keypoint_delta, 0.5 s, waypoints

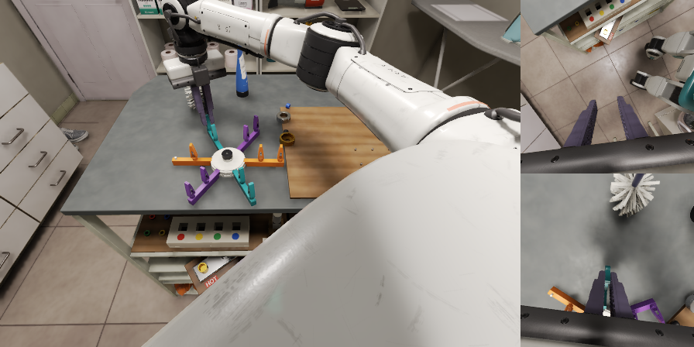R -148 397 529, 0 100 1, 88 -1 47, 10. L -328 279 17, 0 100 0, 95 0 -33, 40. Base. Head -42 50. Camera 455, 0 77 64, 100 0 0

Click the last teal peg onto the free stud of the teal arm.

R501501501487500492512500505 L500499500 B500500500 E501500
